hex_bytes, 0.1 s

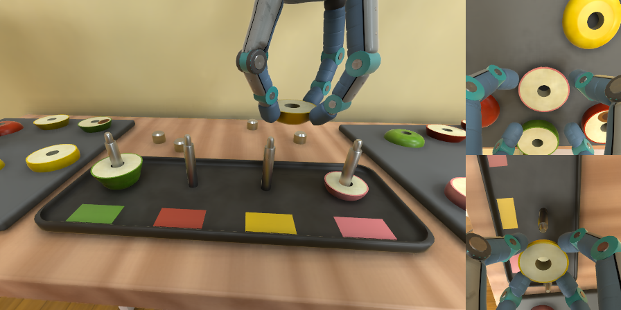R 53 49 178, 1 100 -1, 80 0 60, 39, tips 0 -27 123, 26 0 124, 0 26 123, -26 0 123. L -376 97 247, 1 100 0, 66 -1 -75, 60, tips 0 37 123, 36 0 123, 0 -37 123, -37 0 124. Base. Head -2 30. Camera 153, 0 50 86, 100 0 0

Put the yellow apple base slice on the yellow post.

800800800800800800CF38008008008008008008008008008008008007F97FA80380080080085A800800800800800800800800800800800800800800800800800
